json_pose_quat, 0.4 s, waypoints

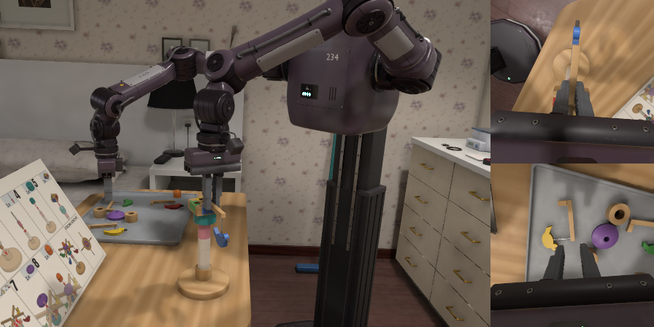R 554 -440 111, 0 0 -100, -44 -90 0, 23. L 532 28 222, 0 -1 -100, 97 -26 0, 9. Base. Camera 1032 650 520, -67 -70 -25, -73 68 4
{"right": {"position": [0.554, -0.440, 0.111], "rotation": [0.000, -0.975, 0.224, 0.001], "gripper": 0.023}, "left": {"position": [0.532, 0.028, 0.222], "rotation": [0.003, 0.794, 0.608, -0.005], "gripper": 0.009}, "base": [0.000, 0.000, 0.000]}

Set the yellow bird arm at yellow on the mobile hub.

{"left": {"position": [0.532, 0.028, 0.221], "gripper": 0.023}}
